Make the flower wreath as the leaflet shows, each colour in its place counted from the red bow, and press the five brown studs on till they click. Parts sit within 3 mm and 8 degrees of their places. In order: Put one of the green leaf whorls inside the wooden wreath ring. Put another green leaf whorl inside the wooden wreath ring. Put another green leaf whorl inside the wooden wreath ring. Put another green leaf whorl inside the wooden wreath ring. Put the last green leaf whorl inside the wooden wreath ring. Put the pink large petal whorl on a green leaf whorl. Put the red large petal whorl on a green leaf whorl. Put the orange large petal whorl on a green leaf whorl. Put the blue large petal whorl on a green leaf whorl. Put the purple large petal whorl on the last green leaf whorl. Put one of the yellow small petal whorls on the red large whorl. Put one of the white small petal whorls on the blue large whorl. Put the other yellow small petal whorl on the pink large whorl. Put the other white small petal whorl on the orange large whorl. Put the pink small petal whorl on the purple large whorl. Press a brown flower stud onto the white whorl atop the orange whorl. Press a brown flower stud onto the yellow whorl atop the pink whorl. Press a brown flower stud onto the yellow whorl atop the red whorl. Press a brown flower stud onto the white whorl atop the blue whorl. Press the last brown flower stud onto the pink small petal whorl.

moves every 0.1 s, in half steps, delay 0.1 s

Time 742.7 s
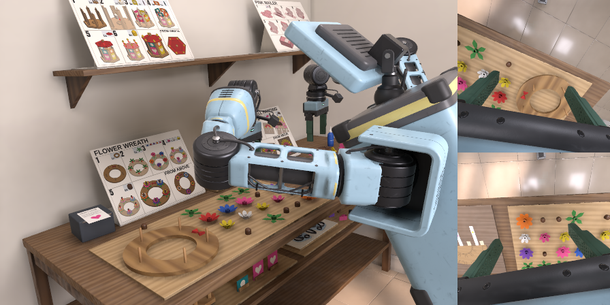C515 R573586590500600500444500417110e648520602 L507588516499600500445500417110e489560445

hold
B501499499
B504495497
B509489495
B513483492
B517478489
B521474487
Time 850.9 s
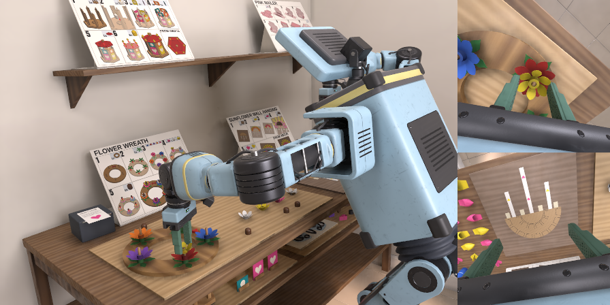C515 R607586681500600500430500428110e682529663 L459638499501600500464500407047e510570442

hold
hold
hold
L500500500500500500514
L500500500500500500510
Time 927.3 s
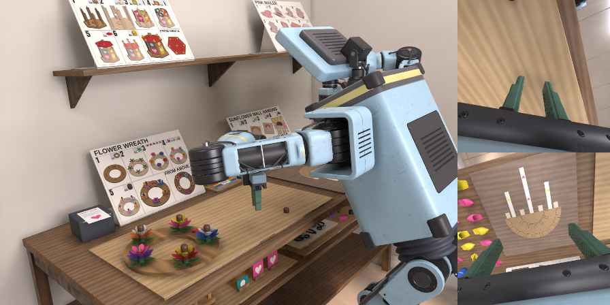C515 R607586681500600500430500428110e682529663 L520637564500600500515500401032e481576498

L585522565501506498500
L582522562500508500500
L571520552500508500500
L557516544502506501500
L539510530503506499500
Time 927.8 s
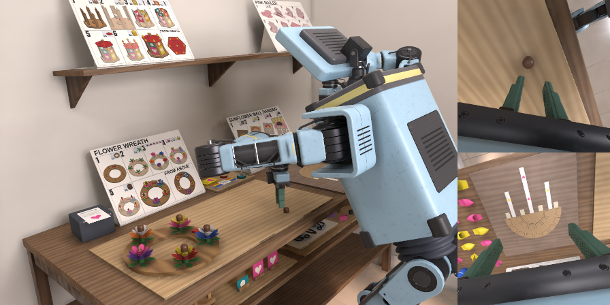C515 R607586681500600500430500428110e682529663 L540643579500600500509500400032e483582527

L523506517
L510502507
hold
hold
L499506502
L499512502
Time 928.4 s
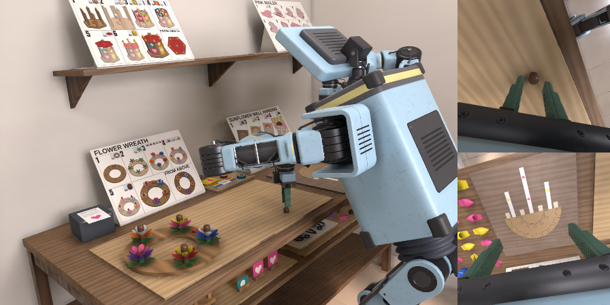C515 R607586681500600500430500428110e682529663 L543644581500600500507500400032e485584530

L498520499
L498524499e503504503
L498520499e501504503
L500512500
L500506500
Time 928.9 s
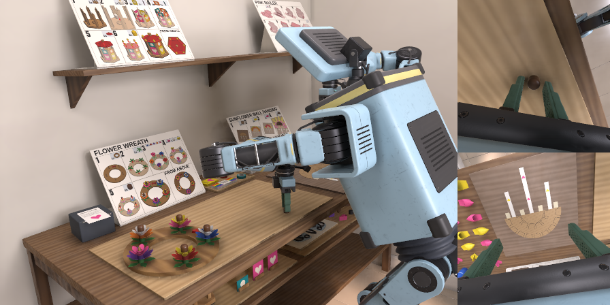C515 R607586681500600500430500428110e682530663 L543649581500600500507500400032e485586530

hold
hold
L500500500500500500477
hold
hold
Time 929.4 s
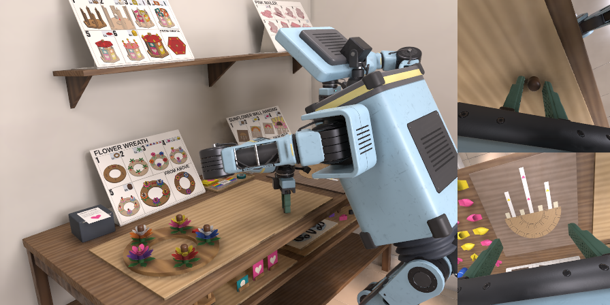C515 R607586681500600500430500428110e682529663 L543649581500600500507500400020e485586530

hold
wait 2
L488496493
L473490482
L449484467
L427478453
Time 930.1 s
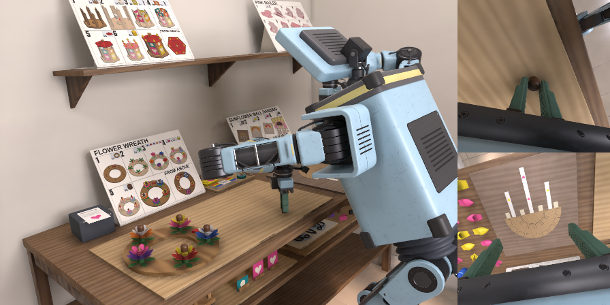C515 R607586681500600500430500428110e682529663 L539648579500600501507501400020e483584523

L415474444
L410474440
L410474440e502466388
L410472442e511466394
L410472442
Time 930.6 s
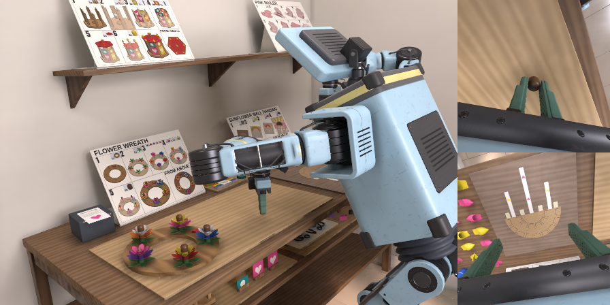C515 R607586681500600500430500428110e682529663 L518642565501600501507501400020e481577497

L410474440
L410474442
L408474441
L408474441
L410474442
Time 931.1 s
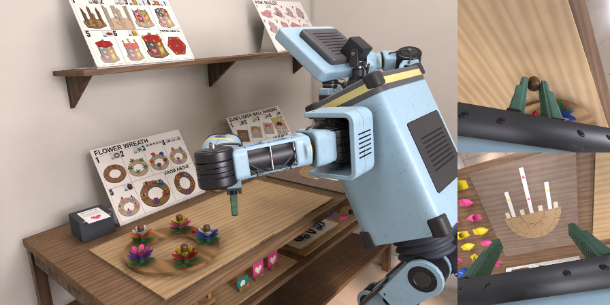C515 R607586681500600500430500428110e682529663 L491634548501600501507501400020e489572469

L410478442
L409484439
L407492438
L409498439
L409500439
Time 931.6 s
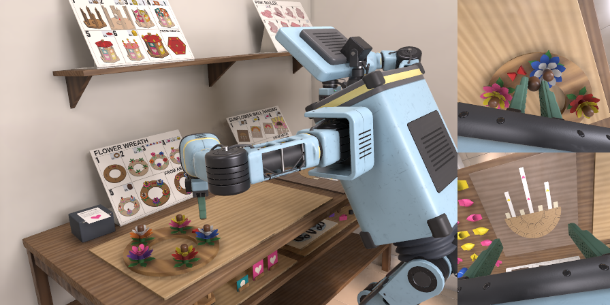C515 R607586681500600500430500428110e682529663 L467629532501600501507500400020e495571459

L407500438
L407500438
L408500441
L410500442
L413500443e486494518
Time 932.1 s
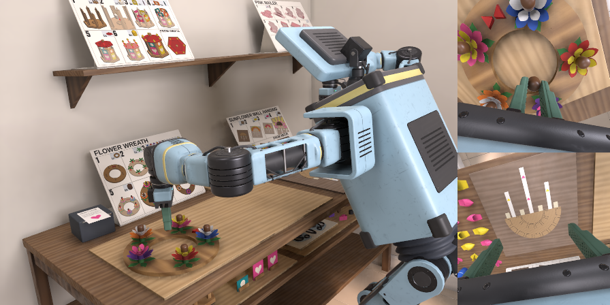C515 R607586681500600500430500428110e682529663 L442629516501600501507501400020e494571460

L425502451
L438498462
L458502476
L475500487
L490500493
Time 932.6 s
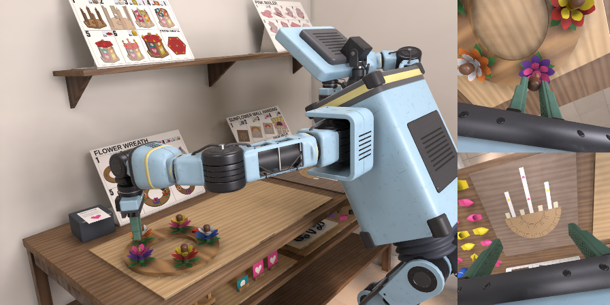C515 R607586681500600500430500428110e682529663 L426629505501600501507501400020e492570464

L496500498
hold
hold
L506504501
L511510500
